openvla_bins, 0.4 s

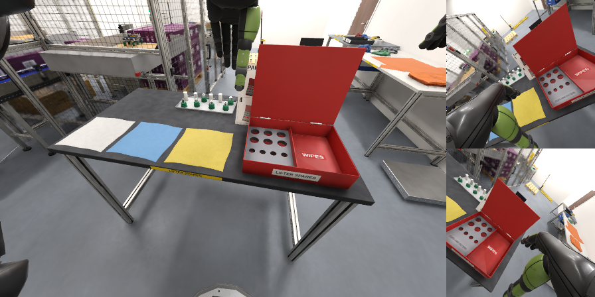R 400 -170 272, 0 74 67, 9 -67 74, 96, tips 15 -12 123, 21 106 124, 4 106 125, -13 107 122, -28 104 102. L 31 -144 302, 0 74 67, -8 67 -74, 96, tips 15 12 123, 21 -106 124, 4 -106 125, -13 -107 122, -28 -104 102. Base. Head 5 42. Camera 490, 0 -74 -67

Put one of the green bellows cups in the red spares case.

128 128 128 128 128 128 255 128 128 128 128 128 128 128 128 128 128 128 128 128 128 128 128 128 128 128 128 128 255 128 128 128 128 128 128 128 128 128 128 128 128 128 128 128 144 164 116 128 128
